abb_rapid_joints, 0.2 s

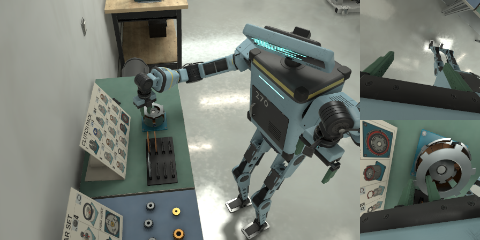R joints 65 34 -33 69 48 -107 93, 564 -378 111, 4 -1 -100, -98 -19 -4, 26. L joints 20 125 17 110 133 -101 26, 276 407 446, 0 0 -100, 0 -100 0, 110. Torso joints 512. Base. Camera 879 732 1217, -29 -63 -71, -90 43 -1
T_ROB_R: MoveAbsJ [65.2,33.7,-33.2,68.8,47.6,-106.9,92.6], vmax, fine, tool0;
T_ROB_R: g_MoveTo 26.0;
T_ROB_L: MoveAbsJ [19.8,124.8,16.7,110.1,133.0,-101.4,26.5], vmax, fine, tool0;
T_ROB_L: g_MoveTo 110.0;
Set_torso [512.4];
Set_base [0.0,0.0,0.0];

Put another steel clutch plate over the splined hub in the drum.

T_ROB_R: MoveAbsJ [66.5,33.2,-33.5,64.2,47.8,-107.0,90.4], vmax, fine, tool0;
T_ROB_R: g_MoveTo 12.6;
T_ROB_L: MoveAbsJ [19.9,124.7,16.7,110.1,133.0,-101.4,26.5], vmax, fine, tool0;
Set_base [0.1,-0.3,0.0];
